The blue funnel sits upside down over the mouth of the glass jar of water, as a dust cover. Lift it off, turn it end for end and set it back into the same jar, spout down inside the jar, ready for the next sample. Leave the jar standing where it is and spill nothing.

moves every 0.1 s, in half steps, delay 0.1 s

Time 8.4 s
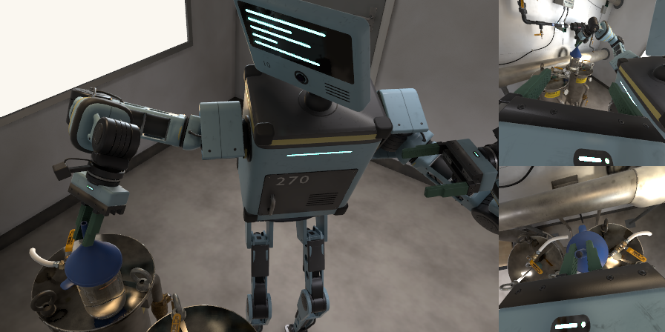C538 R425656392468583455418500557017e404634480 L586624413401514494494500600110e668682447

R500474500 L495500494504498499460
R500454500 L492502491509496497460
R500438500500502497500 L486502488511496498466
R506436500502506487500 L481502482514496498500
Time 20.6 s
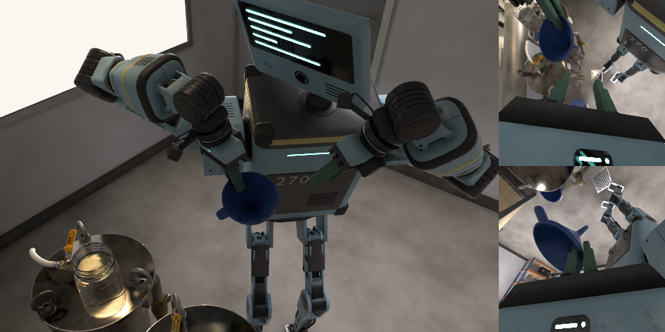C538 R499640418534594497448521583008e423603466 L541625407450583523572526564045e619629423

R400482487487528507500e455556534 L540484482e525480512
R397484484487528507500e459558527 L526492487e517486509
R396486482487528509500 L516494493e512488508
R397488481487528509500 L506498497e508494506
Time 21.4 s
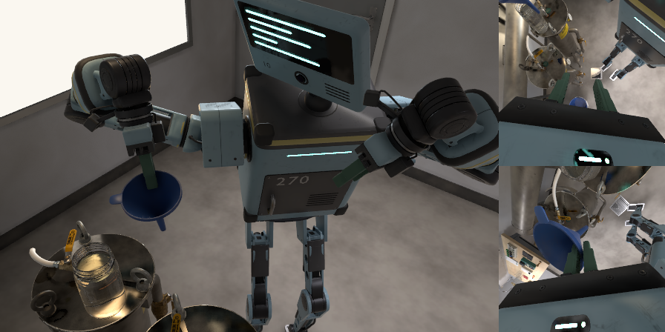C538 R456634410517593467483536592008e407628476 L549621403450583523572526564045e626624426

R402502480486530508500e487542515
R409510481486528508500e489536518
R419518483487528509500e492528527
R440526488488528508500e497512541
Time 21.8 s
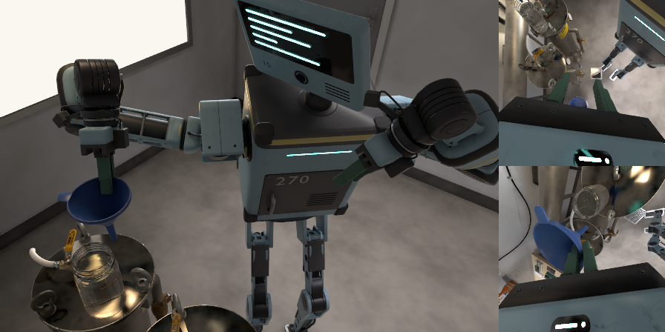C538 R435636406505589455501545589008e403638478 L549621403450583523572526564045e626624426

R458534496488526508500e500506550
R479528501490520507500
R493520501496512504500
R500514500499506501500
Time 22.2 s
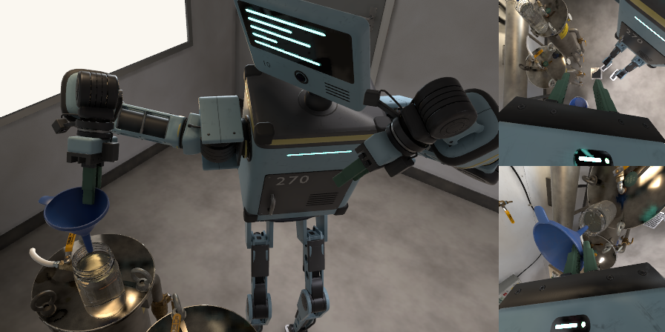C538 R428642404492585448514552584008e403640487 L549621404450583523572526564045e626624426

hold
hold
hold
R499510501
R499524499501500501500
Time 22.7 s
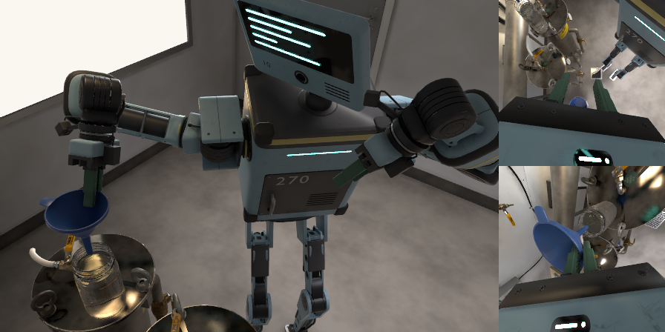C538 R428643404491585448515552584008e403640489 L549622403450583523572526564045e626624426

R499542499504500502500
R500556500504500502500
R499560501504498502500
R499560501
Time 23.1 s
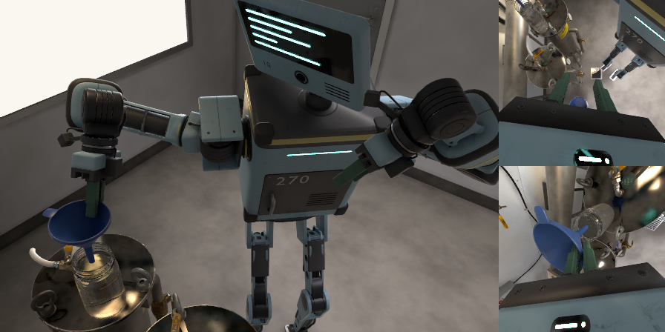C538 R428651404490586450515551585008e404640493 L549622403450583523572526564045e626624426

R500556500503500500500e502504517
R501550501e501506513
R501540501
R499528501
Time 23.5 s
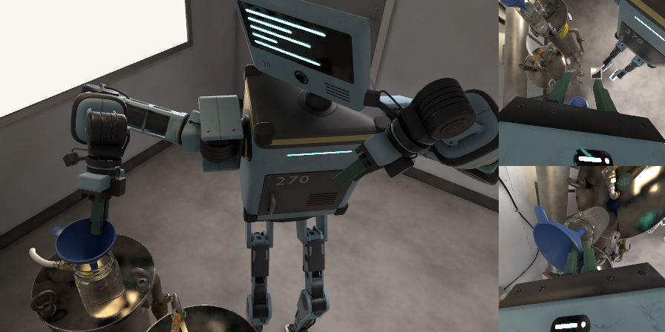C538 R428664404490587452514549586008e404640498 L549622403450583523572526564045e626624426

R500520500
R500512500
hold
hold
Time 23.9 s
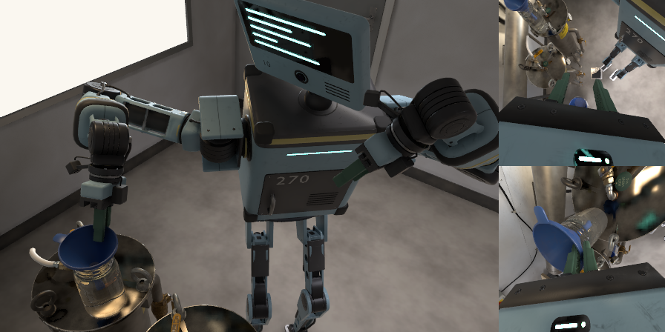C538 R428668404490587452514549586008e405640500 L549621404450583523572526564045e626624426

hold
R499504499501500501528
hold
R501502499501500499500
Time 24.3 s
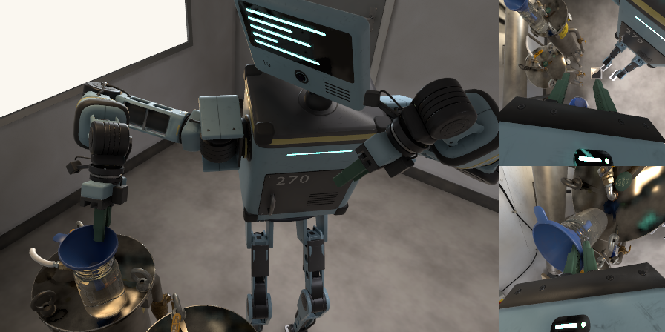C538 R428668404490587452514549586013e405640500 L549622404450583523572526564045e626624426

hold
hold
hold
R500492503
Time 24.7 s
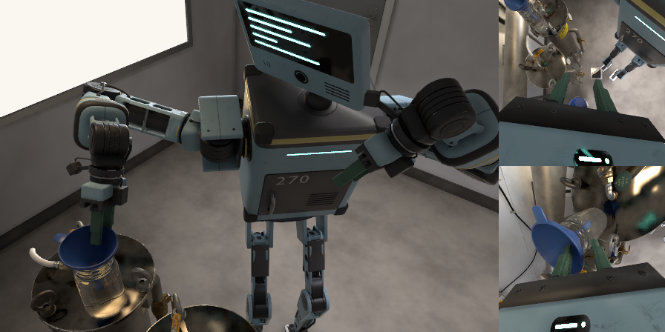C538 R428669404490587452514549586036e405640499 L549621403450583523572526564045e626624426

R502478511
R505456528
R510432548
R515420563
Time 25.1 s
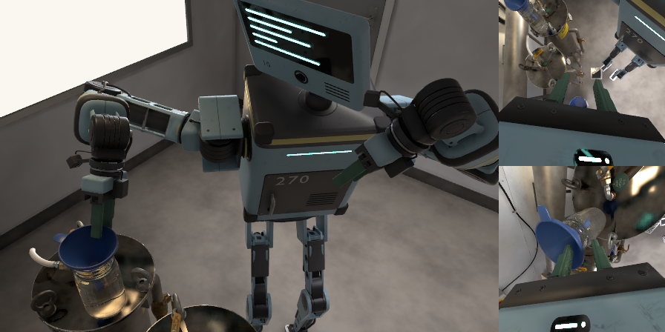C538 R428664407490587452514549586036e405639501 L549622403450583523572526564045e626624426

R516420573e510496531
R516434573e512500533
R515450566e513500534
R512466551e510498529
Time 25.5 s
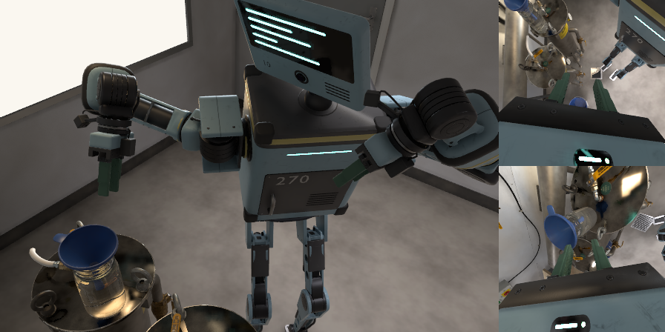C538 R431647422490587452514549586036e407638508 L549622403450583523572526564045e626624426

R509480536e508500520
R504492519
hold
R500498500
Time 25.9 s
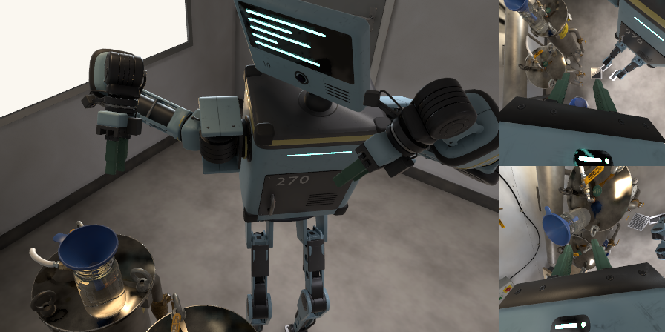C538 R433643430490587452514549586036e409638513 L549622404450583523572526564045e626624426

R500500500
hold
hold
hold
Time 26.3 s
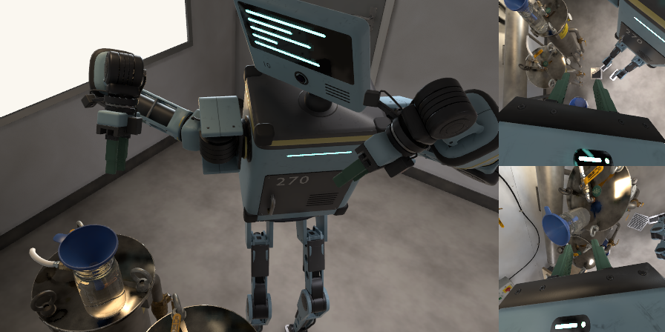C538 R433642431490587452514549586036e409638513 L549621403450583523572526564045e626624426

hold
hold
hold
hold
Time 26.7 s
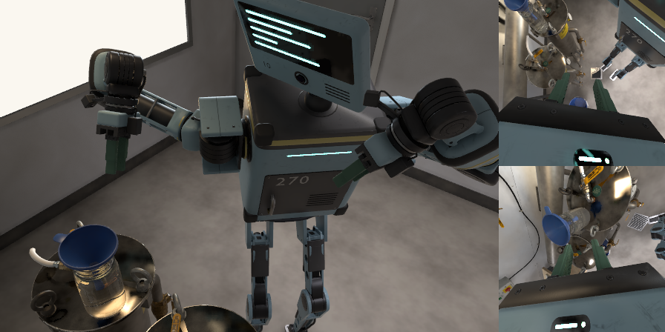C538 R433642430490587452514549586036e409638513 L549622403450583523572526564045e626624426

done
